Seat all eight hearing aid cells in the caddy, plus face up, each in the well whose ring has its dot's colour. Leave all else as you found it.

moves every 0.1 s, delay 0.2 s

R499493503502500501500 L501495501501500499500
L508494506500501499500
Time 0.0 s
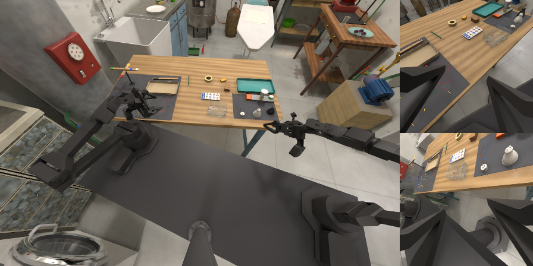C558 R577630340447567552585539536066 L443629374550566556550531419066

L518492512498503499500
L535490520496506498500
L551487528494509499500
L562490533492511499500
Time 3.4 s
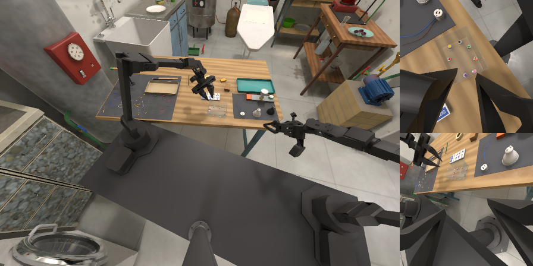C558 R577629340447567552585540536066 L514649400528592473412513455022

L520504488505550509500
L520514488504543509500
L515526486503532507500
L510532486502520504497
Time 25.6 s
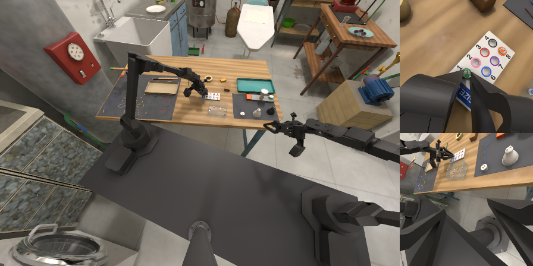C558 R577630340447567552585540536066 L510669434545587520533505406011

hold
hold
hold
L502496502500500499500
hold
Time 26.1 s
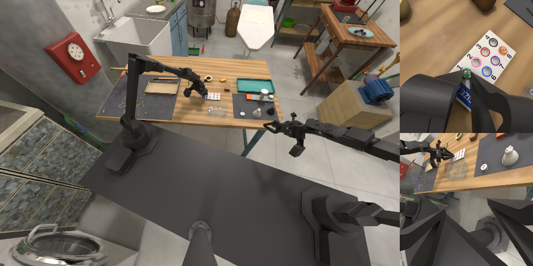C558 R577630340447567552585540536066 L511669434545587520533505406011

hold
hold
L502496502501500499497
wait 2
L502496502501500499510
L502496502501500500503
hold
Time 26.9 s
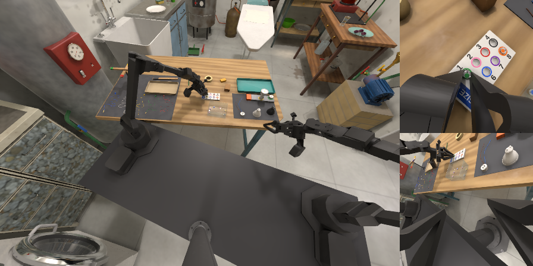C558 R577630340447567552585540536066 L511669434545587520533505406020

hold
hold
hold
L506480506504500497505
L509464508506500495500
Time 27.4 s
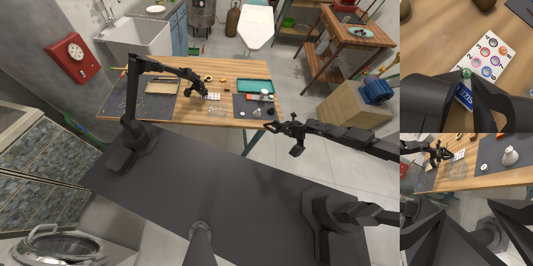C558 R577630340447567552585540536066 L511669434545587520533505406015

L511451505
L513440498504502496500
L519441485503508498500
L525447472503515500500
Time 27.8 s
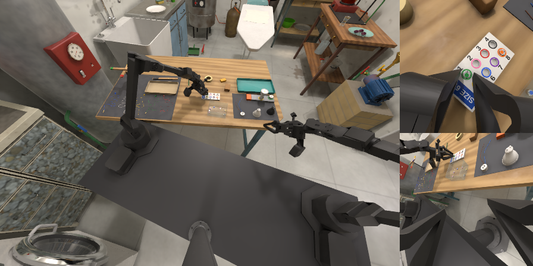C558 R577630340447567552585540536066 L511665434545586522534506406020

L529457461503522501500
L531466453503526502500
L530478450502529502500
L528487450500530503500
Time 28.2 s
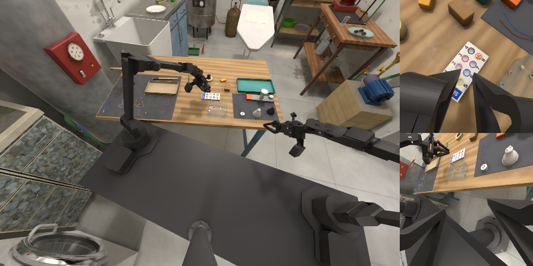C558 R577630340447567552585540536066 L516656425545588514519506402020

L528488450499530502500
L529488450499529501500
L530494449499526501500
L531499451500522500500
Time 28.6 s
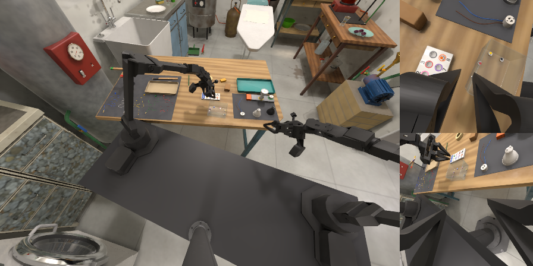C558 R577630340447567552585540536066 L522655411542591500490505401020

L530508460501515499500
L528515473501509498500
L523517486
L519515496
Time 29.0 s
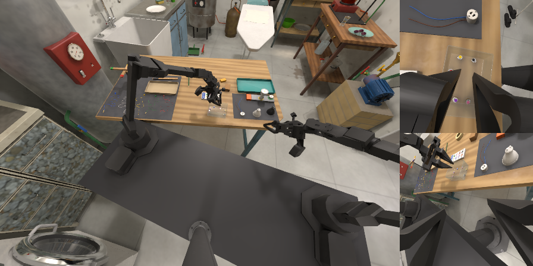C558 R577630340447567552585540536066 L531658394538592487464502407020

L516509500
L513504501
L511498501
hold
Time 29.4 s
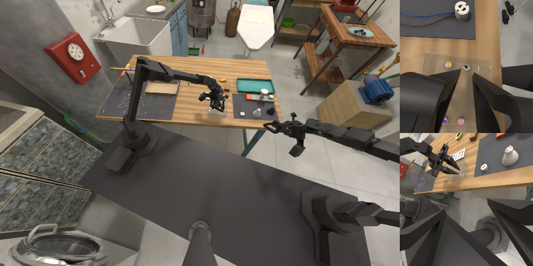C558 R577630340447567552585540536066 L534666391537592486463502407020

L509491501
hold
hold
hold
hold
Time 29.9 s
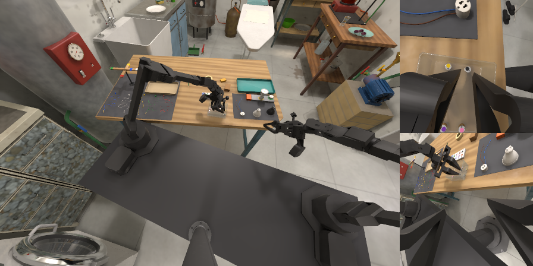C558 R577630340447567552585540536066 L535667391538592487463502407020

L511496499502500498500
L514501497502499499500
L515503496
L513503496
L508503499501500498500
L502505501500500500500
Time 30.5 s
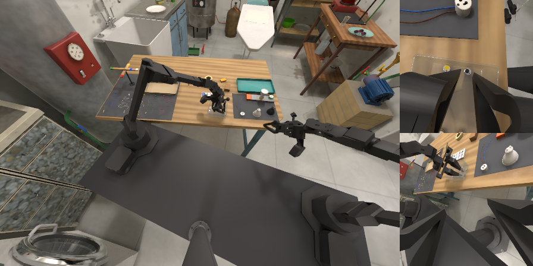C558 R577630340447567552585540536066 L536670390537592487463502407020

L501503501
hold
L501499502500500499494
hold
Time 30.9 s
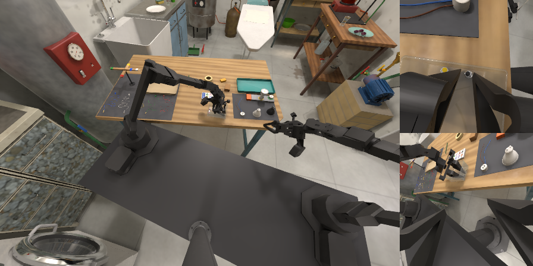C558 R577630340447567552585540536066 L537672390536592487463501407020

L501499501500500500495
hold
L501499501500500500497
hold
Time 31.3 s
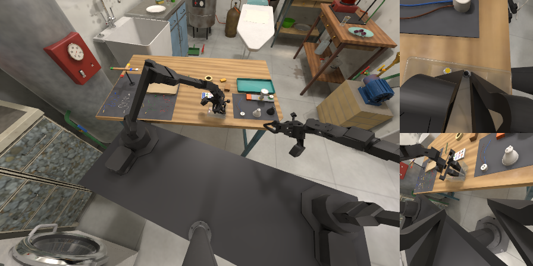C558 R577630340447567552585540536066 L537672390536592487463501407011

L501499501500500500497
L501498501500500500497
L501498501500500500497
L501498501500500500497
L501499501500500500497
L500487502501499499497
L497467505502499497497
L491447508502499496497
L485430512502499496497
L484429521503495494497
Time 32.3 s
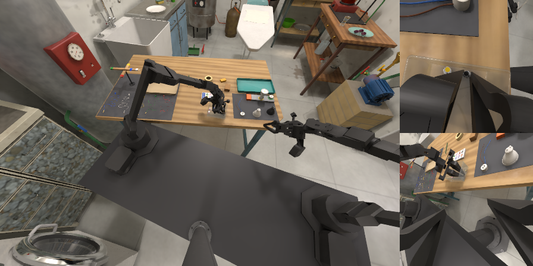C558 R577630340447567552585540536066 L535670389536593487463501407011

L486441531503489493497
L492461540502482491497
L497481548501476490497
L501494555501473489497
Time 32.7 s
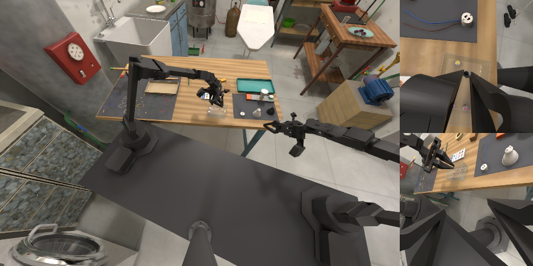C558 R577630340447567552585540536066 L531655395539591490469503405011

L504499559502473488497
L505506560502475489497
L506509561502477489497
L507508559503479490497
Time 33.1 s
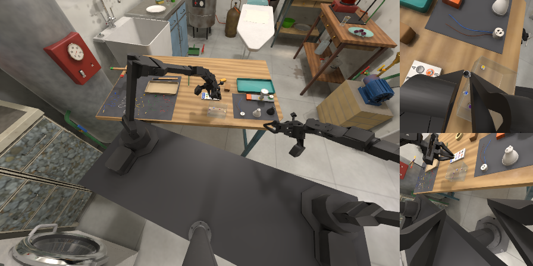C558 R577630340447567552585540536066 L530656412549587504499505400011

L506508554503482491497
L504507544503486492500
L503506531
L501504521
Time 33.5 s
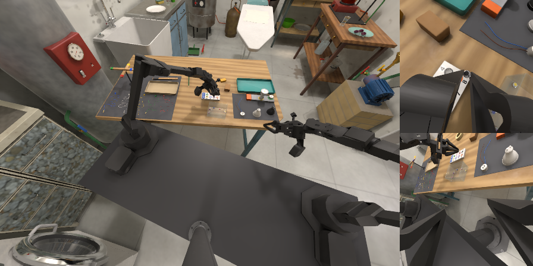C558 R577630340447567552585540536066 L531663427553583515519506402011

L501502513502498497500
L501498510
L502495508
hold
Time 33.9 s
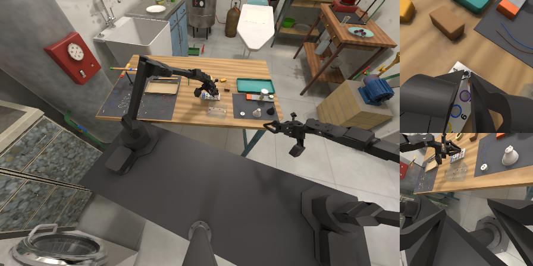C558 R577630340447567552585540536066 L530667431554582517523505403011

hold
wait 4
L501491508502499498500
L500493510502498498500
L500494510
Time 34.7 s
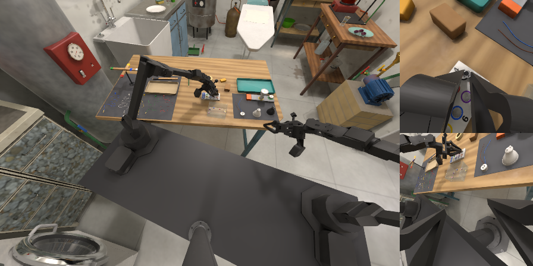C558 R577630340447567552585540536066 L530668431554582517523505403011

L500494508502498499500
L501496505501499499500
L503497503
L503497502501500499500
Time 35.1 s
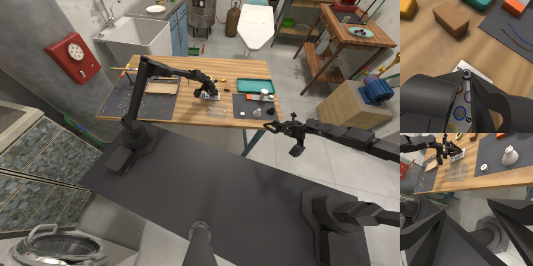C558 R577630340447567552585540536066 L529669432554582518524506403011

hold
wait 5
L503495502501500499510
L503495502501500499503
L505491501
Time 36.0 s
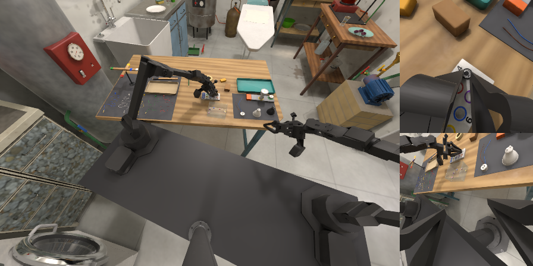C558 R577630340447567552585540536066 L529669432554582518524505403018

L508484500502501498500
L509481500503501497500
L510480500
L509480501503501497506
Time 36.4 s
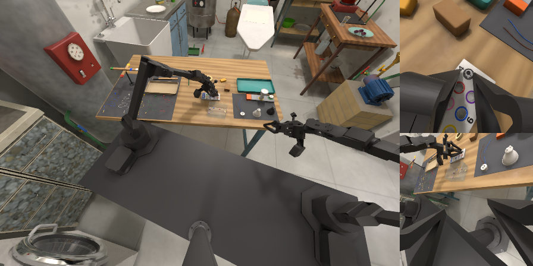C558 R577630340447567552585540536066 L529669432553583518524505403014

L507480503
L506480505503500497500
hold
hold
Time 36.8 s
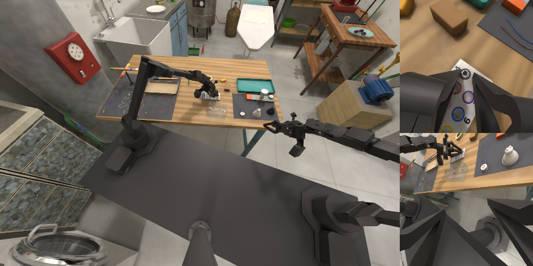C558 R577630340447567552585540536066 L530669432553583518524506403020

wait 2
L507470507504500495500
L508459507505500494500
L508447501505501496500
L506439491504502498500
L506441475503507501500
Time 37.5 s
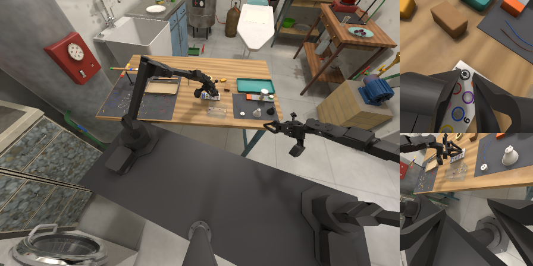C558 R577630340447567552585539536066 L530666432554582518524506403020

L508449458504514504500
L508462445504520506500
L508472438504523508500
L508479436504523508500
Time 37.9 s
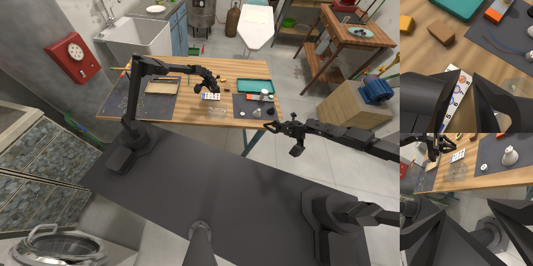C558 R577630340447567552585539536066 L530656424552584515516508402020

L508487438504521507500
L510502450503516505500
L514517466502510503500
L516521483502505501500
